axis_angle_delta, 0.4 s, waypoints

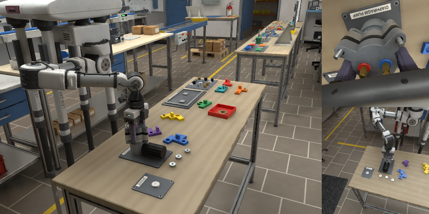R 581 -92 93, -1 -1 -100, -22 98 -1, 58. Base. Camera 1315 -788 628, -60 70 -39, 76 64 -4

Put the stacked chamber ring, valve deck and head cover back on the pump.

position: 0.0 0.0 0.1; rotation: 0.77 0.60 0.21 0.5; gripper: 7.6
base: 0.0 0.0 0.0
